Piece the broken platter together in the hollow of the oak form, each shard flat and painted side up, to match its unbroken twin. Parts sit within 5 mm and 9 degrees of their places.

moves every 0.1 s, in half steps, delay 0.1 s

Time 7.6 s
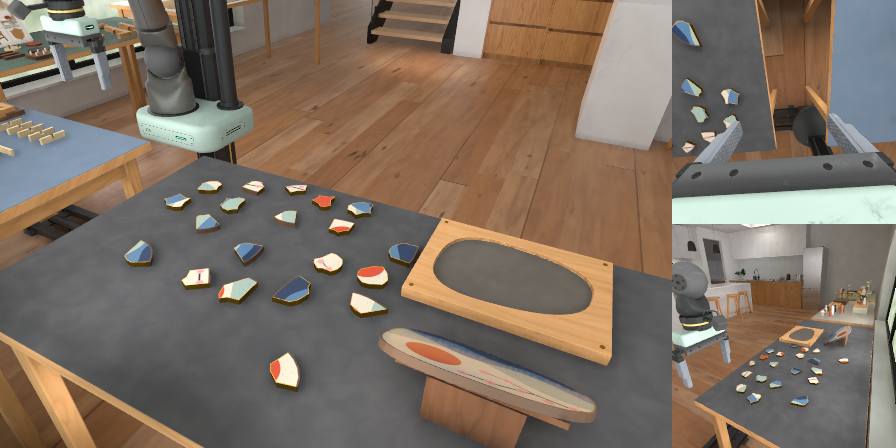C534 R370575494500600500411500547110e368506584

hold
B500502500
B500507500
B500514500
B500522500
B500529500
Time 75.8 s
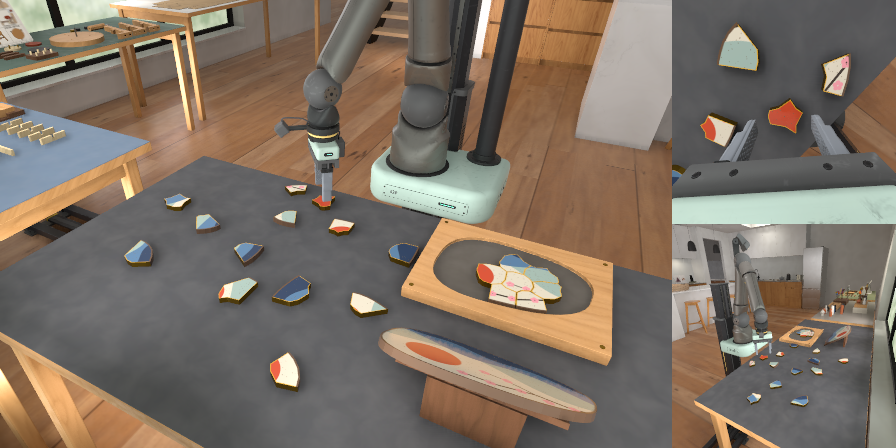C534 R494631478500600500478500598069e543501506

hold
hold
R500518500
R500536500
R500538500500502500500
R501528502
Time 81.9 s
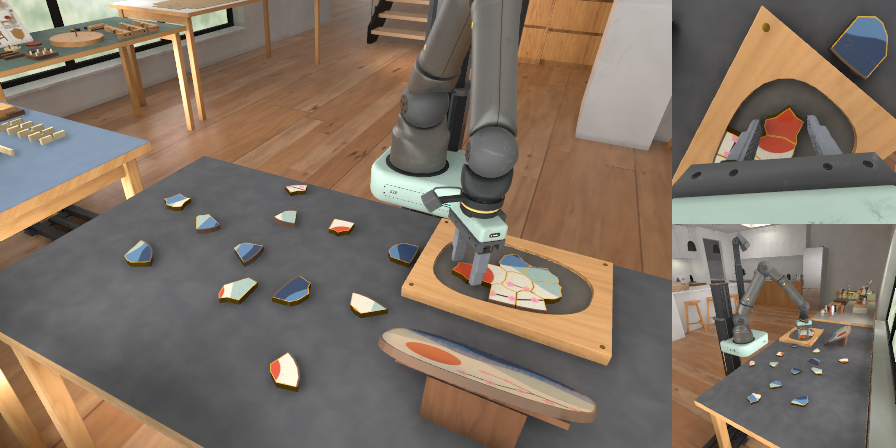C534 R560632412500600500477500597059e565511477

R465456535500488500500
R439462558500480500500
R420472577501474502504
R412484586501470502500
R411494589500470500503
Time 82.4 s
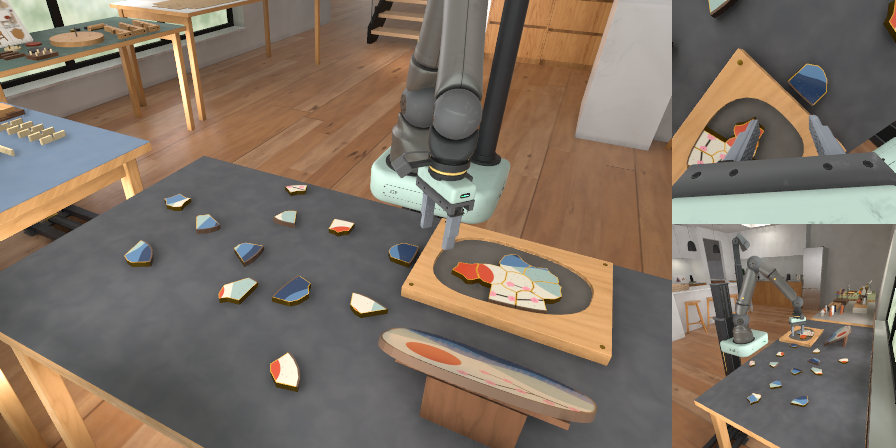C534 R545622426500600500461500592063e558504491

R409498588502470499500
R409500588503470501500
R409500588501470502500
R409500588500470500505
R409500588500470500500
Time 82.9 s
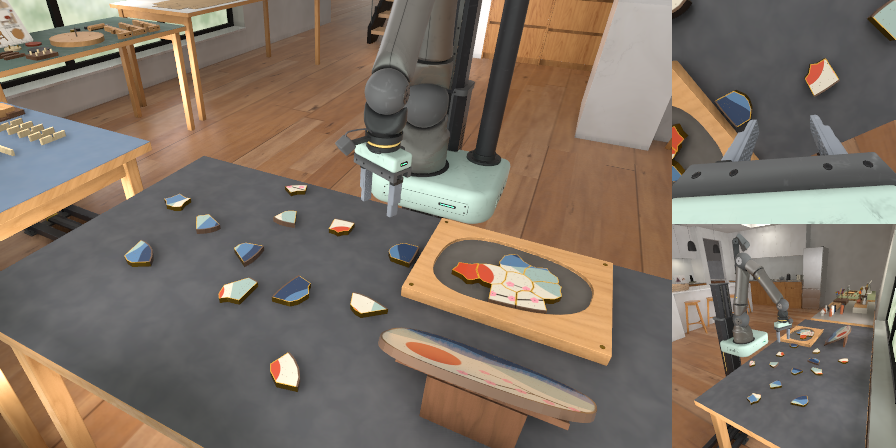C534 R520622450500600500436501577071e551500507

R409500588501470502500
R409500588501468502500
R409502588501468502500
R409504588501470502500
R410510587503472501503
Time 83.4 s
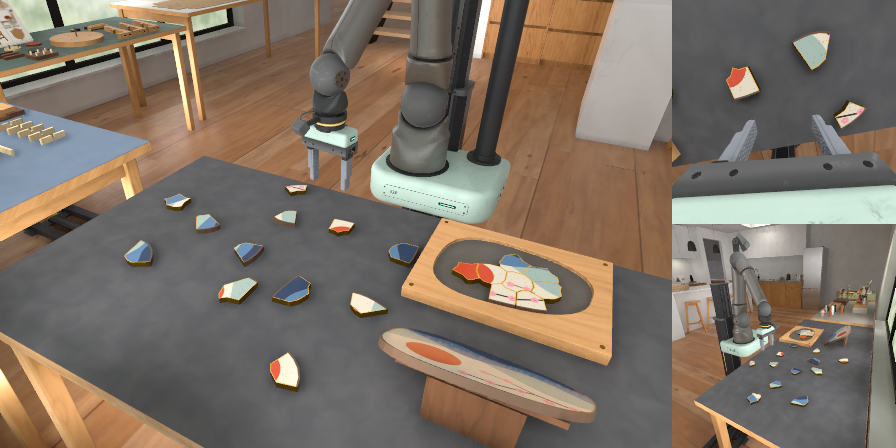C534 R493622477500600499415501553071e546499514

R413520581503472501500
R430530566501476502500
R453540543501484502500
R476534522
R491518508
